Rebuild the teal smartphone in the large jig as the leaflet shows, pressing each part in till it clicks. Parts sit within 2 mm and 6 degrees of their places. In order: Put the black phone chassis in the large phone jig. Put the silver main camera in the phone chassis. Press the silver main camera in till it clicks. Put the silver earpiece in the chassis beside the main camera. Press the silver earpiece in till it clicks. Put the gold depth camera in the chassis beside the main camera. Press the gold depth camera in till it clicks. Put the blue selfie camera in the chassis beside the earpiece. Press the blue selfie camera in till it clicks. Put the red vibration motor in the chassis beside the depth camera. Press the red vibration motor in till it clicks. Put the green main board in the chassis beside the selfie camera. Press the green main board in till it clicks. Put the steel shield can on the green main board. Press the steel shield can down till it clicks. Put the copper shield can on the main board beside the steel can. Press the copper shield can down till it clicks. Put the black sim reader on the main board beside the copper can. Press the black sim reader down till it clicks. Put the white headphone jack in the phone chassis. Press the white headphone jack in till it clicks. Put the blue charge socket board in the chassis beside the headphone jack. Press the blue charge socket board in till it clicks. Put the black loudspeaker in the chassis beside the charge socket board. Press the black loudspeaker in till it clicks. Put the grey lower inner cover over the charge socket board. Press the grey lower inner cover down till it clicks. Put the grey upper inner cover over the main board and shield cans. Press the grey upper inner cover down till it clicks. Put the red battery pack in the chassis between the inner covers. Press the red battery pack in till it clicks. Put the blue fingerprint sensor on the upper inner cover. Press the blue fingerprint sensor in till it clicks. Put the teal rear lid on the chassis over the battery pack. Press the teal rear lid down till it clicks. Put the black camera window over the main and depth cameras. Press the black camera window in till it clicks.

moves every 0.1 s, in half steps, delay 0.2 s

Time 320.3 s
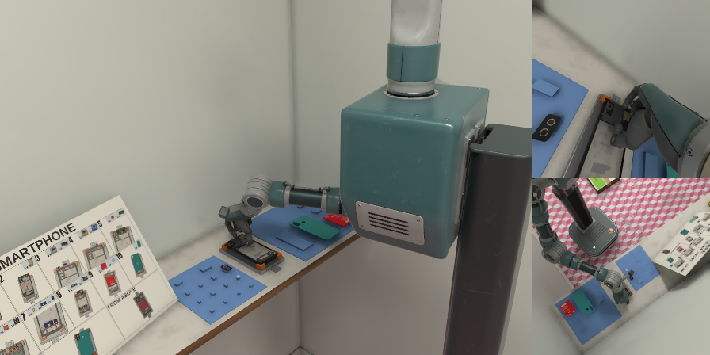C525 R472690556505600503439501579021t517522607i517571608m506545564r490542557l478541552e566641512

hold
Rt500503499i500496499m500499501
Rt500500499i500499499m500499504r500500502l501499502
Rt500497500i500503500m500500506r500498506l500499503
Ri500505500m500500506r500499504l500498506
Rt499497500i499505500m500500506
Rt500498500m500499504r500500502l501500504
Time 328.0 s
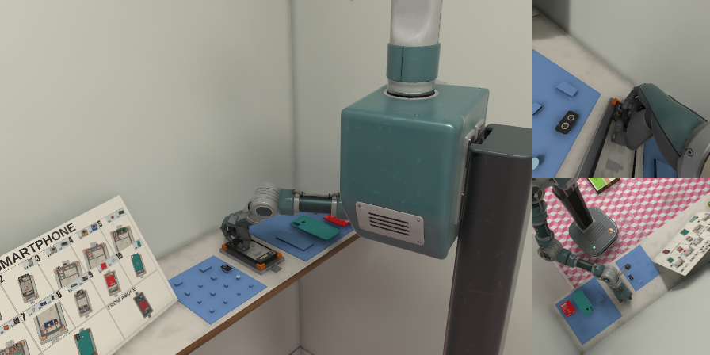C525 R469690550492599508431489571014t517527606i517568608m506543574r490541566l478539560e572643510

R500500498
R503500494
R505498495
R503492494
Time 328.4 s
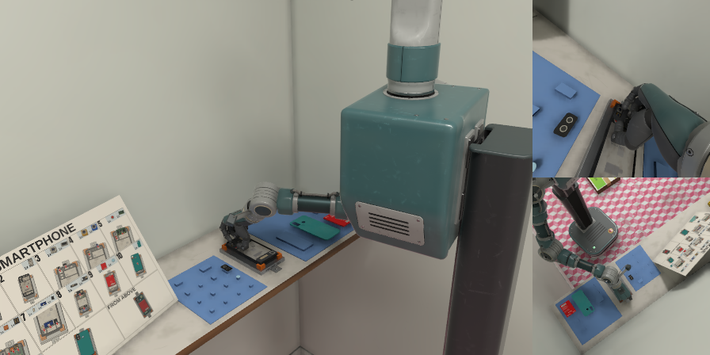C525 R469690551492599508431489571014t517527606i517568608m506543574r490541566l478539560e571643510

R502486498
R505488507497500495500
R507496517491500492500
R508500524489500490500
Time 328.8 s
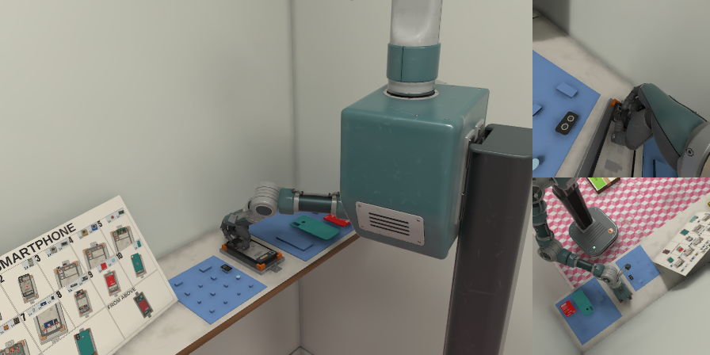C525 R469689550492599508431489571014t517527606i517568608m506543574r490541566l478539560e572642511

R509500520491500491500
R504498511495500493500
hold
hold
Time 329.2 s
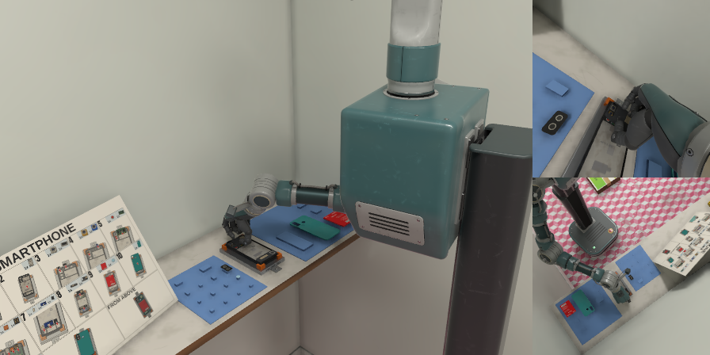C525 R471689555499600501430498572014t517527606i517568608m506543574r490541566l478539560e570640514

hold
hold
R510498500502500502500
R522498504503500505500
R531500507507500507500
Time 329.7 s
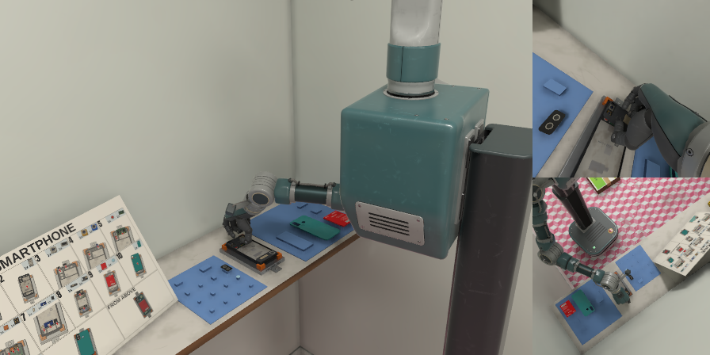C525 R471689555499600501430499572014t517527606i517568608m506543574r490541566l478539560e570640514

R531504507509500508500
R520506503509500508500
R508506499507500507500
hold
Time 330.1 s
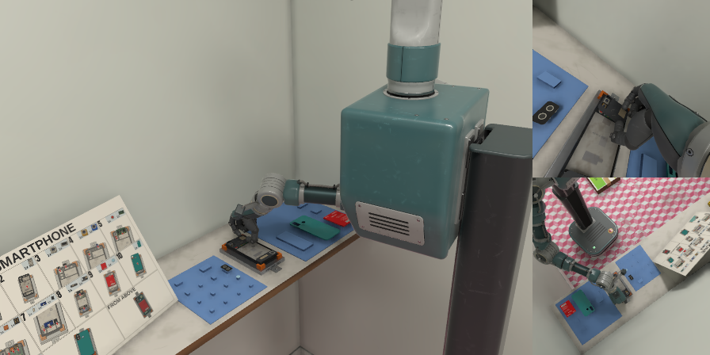C525 R477689556495600506431492572014t517527606i517568608m506543574r490541566l478539560e577641514

hold
hold
hold
hold
R500498498
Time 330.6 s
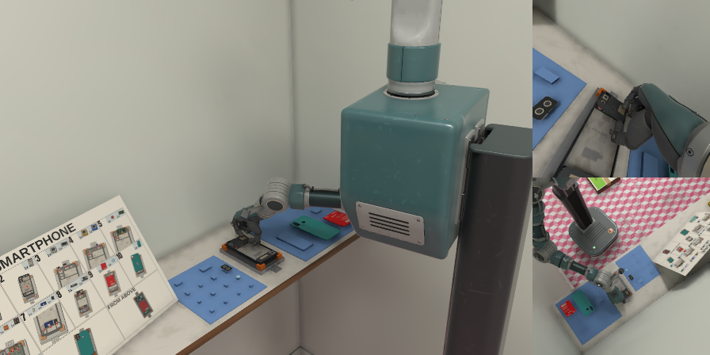C525 R477690557492599508431489571014t517527606i517568608m506543574r490541566l478539560e578641513

R498496500
hold
R498498500
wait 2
R500498498
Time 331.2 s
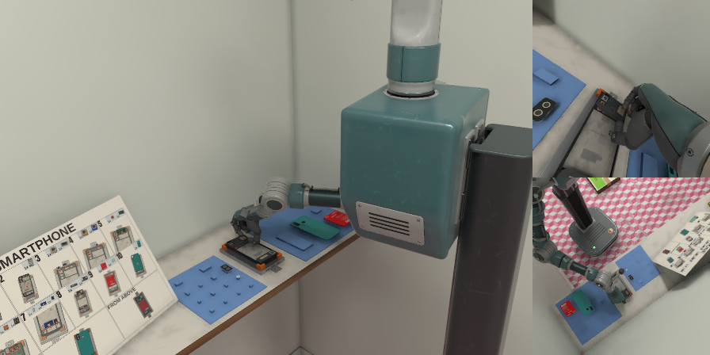C525 R476690557492599508431489571014t517527606i517568608m506543574r490541566l478539560e578641513

hold
R500498500
hold
hold
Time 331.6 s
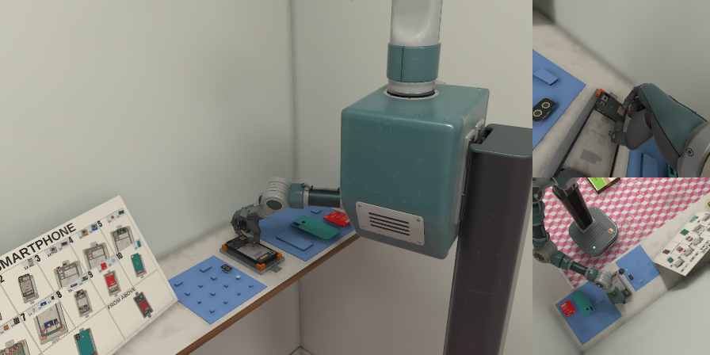C525 R476690557492599508431489571014t517527606i517568608m506543574r490541566l478539560e578641513

R498498498
hold
hold
R500500498
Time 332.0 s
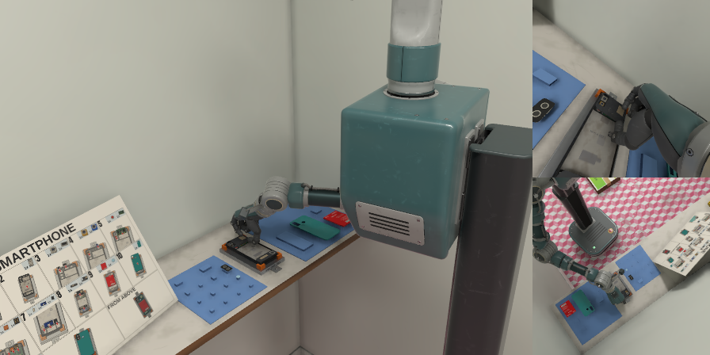C525 R476690558492599508431489571014t517527606i517568608m506543574r490541566l478539560e577641513

hold
hold
hold
hold
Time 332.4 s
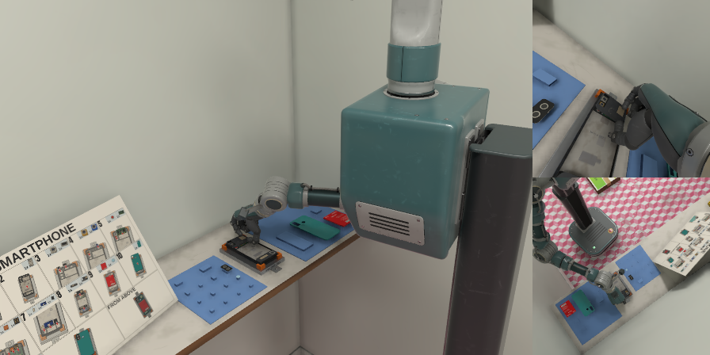C525 R476690558492599508431489571014t517527606i517568608m506543574r490541566l478539560e577641513

hold
R500498498
hold
hold
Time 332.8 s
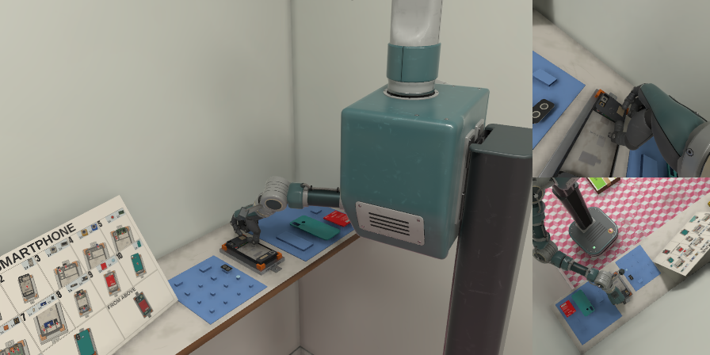C525 R476690558492599508431489571014t517527606i517568608m506543574r490541566l478539560e577641513

hold
R501498496
R503498494
hold
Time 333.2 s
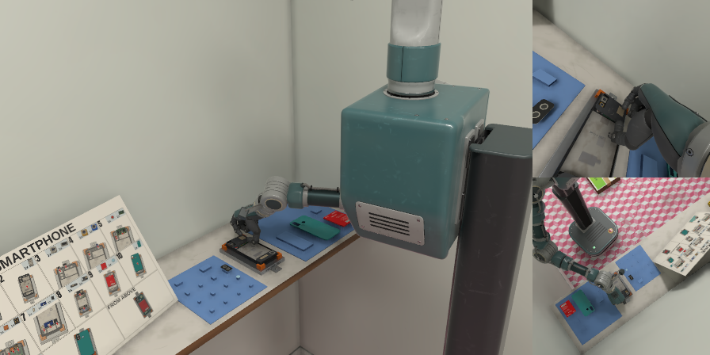C525 R476690558492599508431489571014t517527606i517568608m506543574r490541566l478539560e577641513

R503500496
hold
R500500498
hold
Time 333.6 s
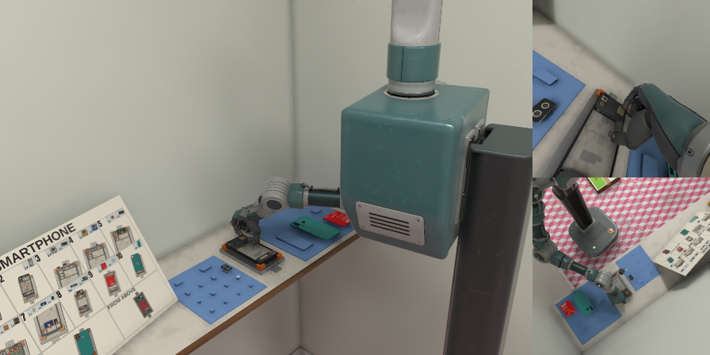C525 R476690557492599508431489571014t517527606i517568608m506543574r490541566l478539560e577641513

hold
R498498498
hold
hold
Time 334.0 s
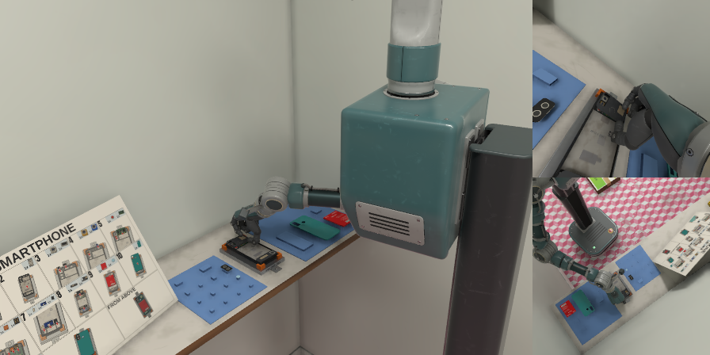C525 R476690557492599508431489571014t517527606i517568608m506543574r490541566l478539560e577641513

R500498498
hold
R500498500
hold
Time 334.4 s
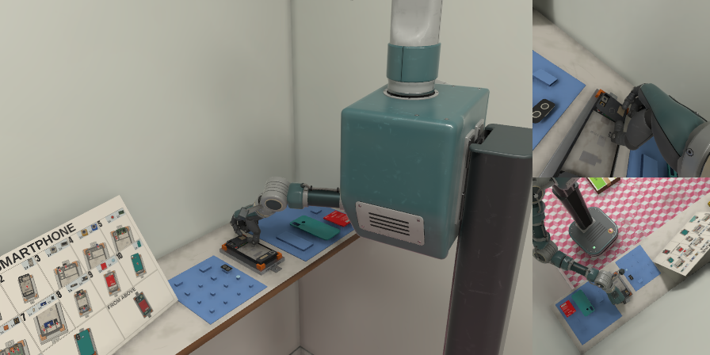C525 R476690558492599508431489571014t517527606i517568608m506543574r490541566l478539560e577641513

hold
hold
hold
hold
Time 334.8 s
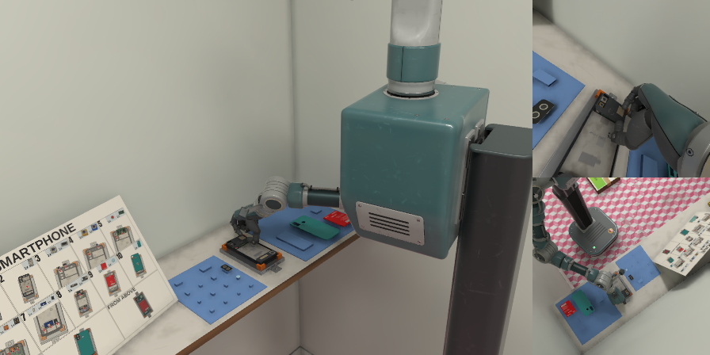C525 R476690558492599508431489571014t517527606i517568608m506543574r490541566l478539560e577641513

hold
hold
hold
hold
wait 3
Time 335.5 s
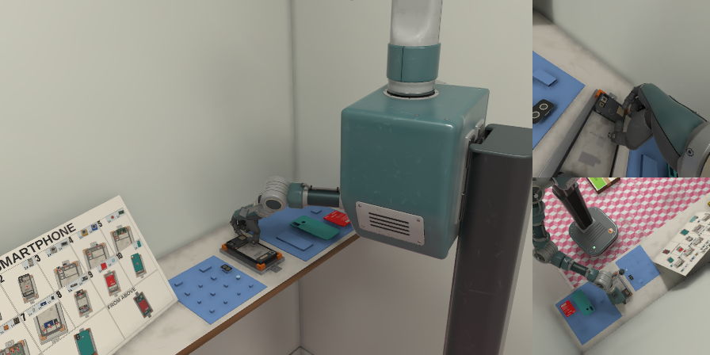C525 R476690558492599508431489571014t517527606i517568608m506543574r490541566l478539560e577641513

R501500496
hold
R503498494
R503498494
R505498495
R503492496
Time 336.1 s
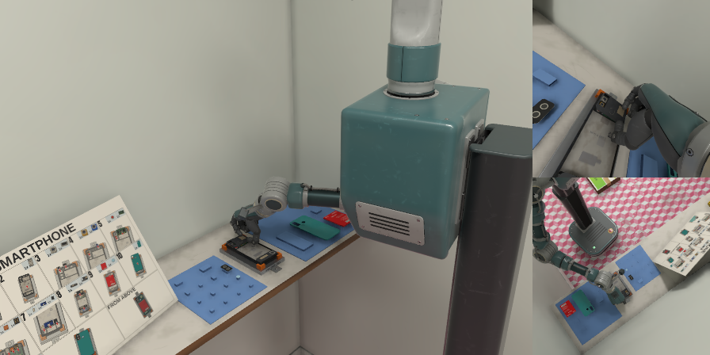C525 R476690557492599508431489571014t517527606i517568608m506543574r490541566l478539560e577641513

R501484496
R487486494497500495500
R476494488493500493500
R470500485489500490500
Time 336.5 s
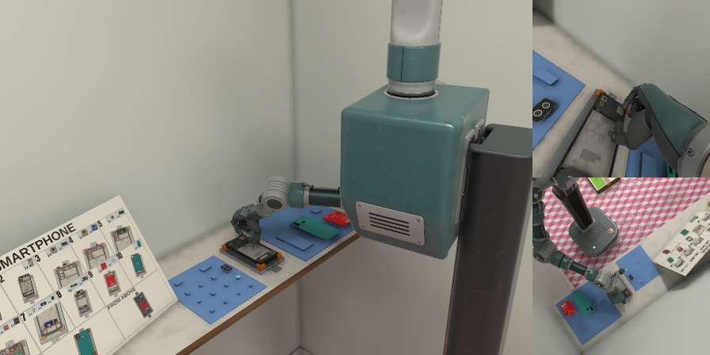C525 R477688557492599508431489571014t517527606i517568608m506543574r490541566l478539560e577641514

R476502486489500490500
R487500492
hold
hold
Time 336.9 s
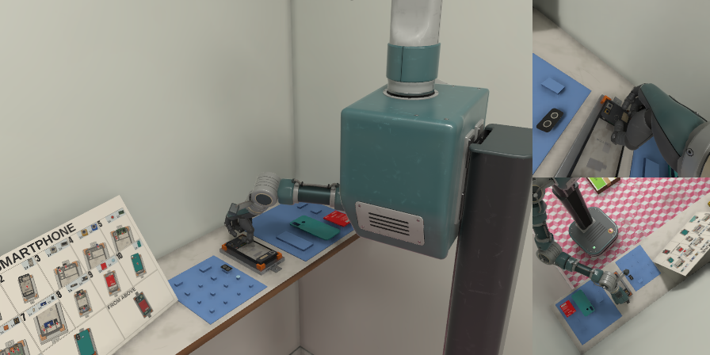C525 R471688555499600501431499572014t517527606i517568608m506543574r490541566l478539560e570640514

R500498498
hold
hold
hold
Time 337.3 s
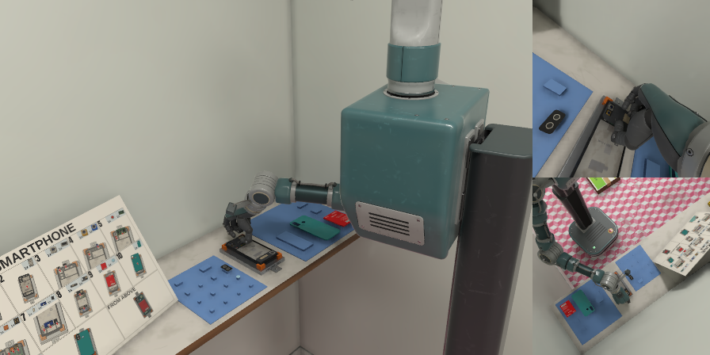C525 R471688555499600501431499572014t517527606i517568608m506543574r490541566l478539560e569640514

R489500508
R479502519
R478504521
R490506513
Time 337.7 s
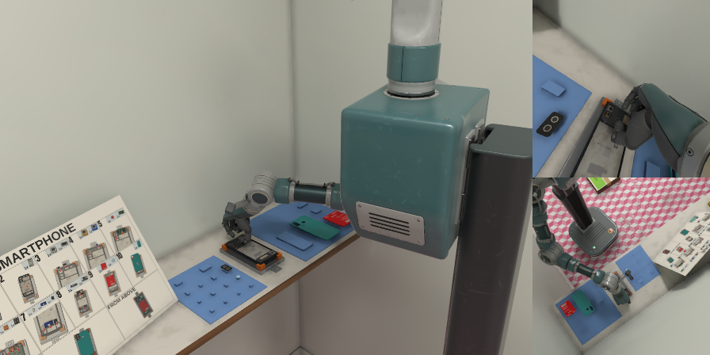C525 R469689557499600501430499572014t517527606i517568608m506543574r490541566l478539560e567640515

R497504504500498500500
R500504498
hold
R501502496
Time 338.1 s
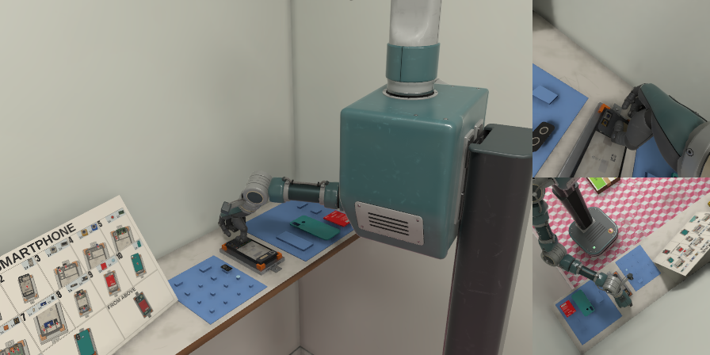C525 R468690559499600500430499571014t517527606i517568608m506543574r490541566l478539560e565639515

R501502496500496500500
R499502496500494500500
R501502496500494500500t500499501
hold
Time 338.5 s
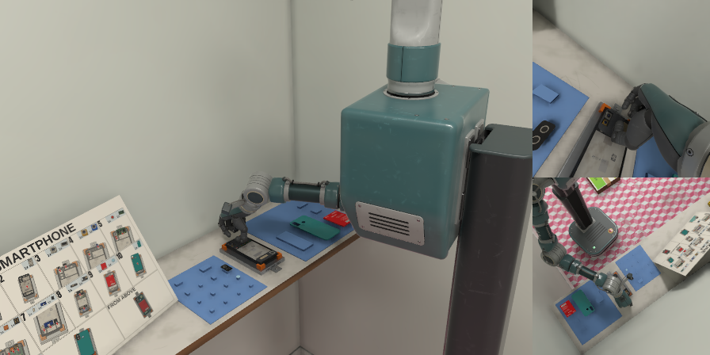C525 R468690559499600500428499570013t517527606i517568608m506543574r490541566l478539560e565639516

hold
R500502498502496500500
R501504496502494500500t501498501
R503514496500494500500
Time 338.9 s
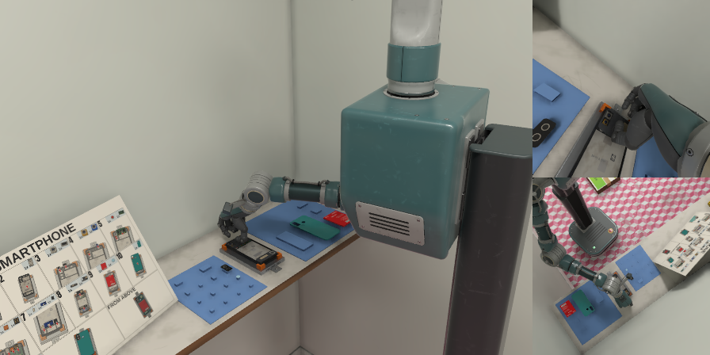C525 R467690559499600500427499568014t517527606i517568608m506543574r490541566l478539560e565638516

R503524496
R505528497t501498502
R505530497
R505530497
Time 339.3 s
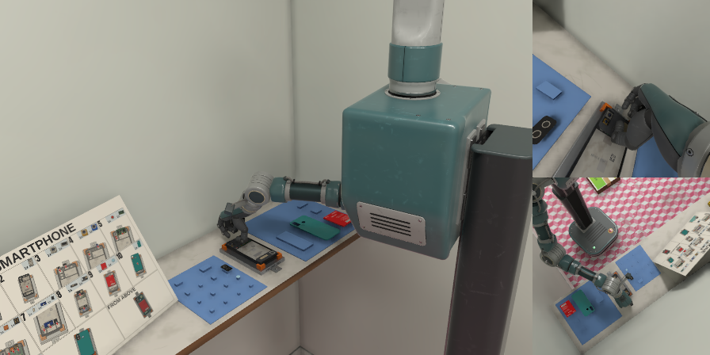C525 R467691558498600500425499566014t517527604i517568608m506543574r490541566l478539560e565638516

hold
Rt502498505
hold
Rt502497506
R502516498t501488507i499507500
R502498498t499481508i498512502e509496506
R508482499502506498500t499473511i498514507
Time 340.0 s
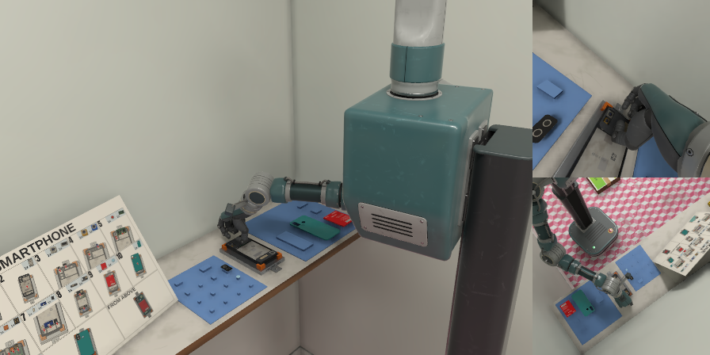C525 R468691558498600500425499566013t516527604i517568608m506543574r490541566l478539560e565638516

R522470500502514500500t499475509
R541470507502526500500t499483505
R562474518502534502500t498498501
R575486526500540500500t499509499
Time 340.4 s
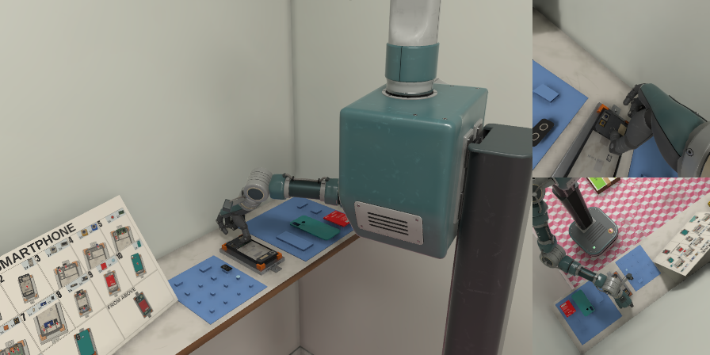C525 R469687559499600500429499571047t516501616i515583614m506543574r490541566l478539560e568638517

R580494529500542500500t500510498
R580498529500542500500t501507498
R581500527500542498500
R581500527500542498500
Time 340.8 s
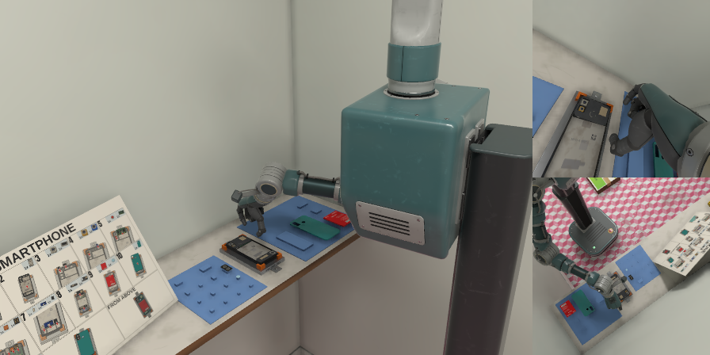C525 R484684565498600500451499587040t515508615i515583615m506543574r490541566l478539560e577640515

R579500527500542498500
R578500529500542500500e531500495
R578498529500542500500
R580498529500542498500
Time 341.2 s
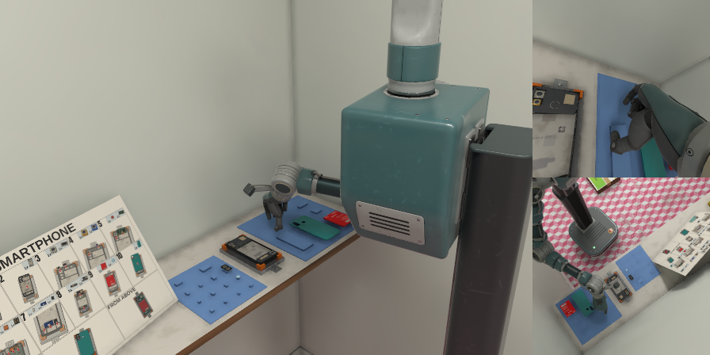C525 R500684571499600501479499598038t515510614i515583615m506543574r490541566l478539560e584641512

R580498529500542498500
R581500527500542498500
R579500527502542500500
R579500527500542498500
